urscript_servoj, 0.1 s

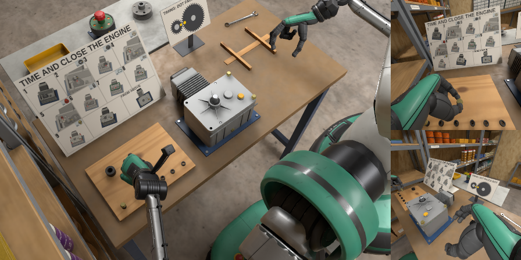R joints 9 56 -5 104 95 -70 -1, 428 -250 1107, -25 52 -82, 91 42 -1, 57, tips 15 11 124, 24 82 125, 6 83 126, -10 40 66, -22 39 59. L joints -27 71 0 118 38 -34 69, 417 322 996, 16 -39 -91, -95 -32 -2, 2, tips 15 -33 124, 17 -56 126, 7 -45 63, -10 -43 56, -22 -41 51. Torso joints 437. Base. Camera 5 471 1926, 39 -32 -87, -63 -78 0
servoj([0.1597, 0.9724, -0.0816, 1.8070, 1.6524, -1.2177, -0.0182]) # right
rq_move(105) # right
set_thumb([0.015, 0.011, 0.124]) # right
set_index([0.024, 0.082, 0.125]) # right
set_middle([0.006, 0.083, 0.126]) # right
set_ring([-0.010, 0.040, 0.066]) # right
set_little([-0.022, 0.039, 0.059]) # right
servoj([-0.4682, 1.2375, 0.0033, 2.0582, 0.6668, -0.5869, 1.1970]) # left
rq_move(249) # left
set_thumb([0.015, -0.033, 0.124]) # left
set_index([0.017, -0.056, 0.126]) # left
set_middle([0.007, -0.045, 0.063]) # left
set_ring([-0.010, -0.043, 0.056]) # left
set_little([-0.022, -0.041, 0.051]) # left
set_torso([0.437])
set_base([0.000, 0.000, 0.0000])

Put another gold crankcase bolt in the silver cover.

rq_move(104) # right
set_thumb([0.015, 0.011, 0.125]) # right
set_ring([-0.010, 0.040, 0.065]) # right
set_little([-0.021, 0.040, 0.059]) # right
servoj([-0.1925, 1.2441, -0.1976, 2.0791, 0.7645, -0.6552, 1.0890]) # left
rq_move(255) # left
set_thumb([0.016, -0.043, 0.121]) # left
set_index([0.017, -0.045, 0.122]) # left
set_middle([0.007, -0.045, 0.062]) # left
set_ring([-0.010, -0.044, 0.055]) # left
set_little([-0.021, -0.041, 0.052]) # left
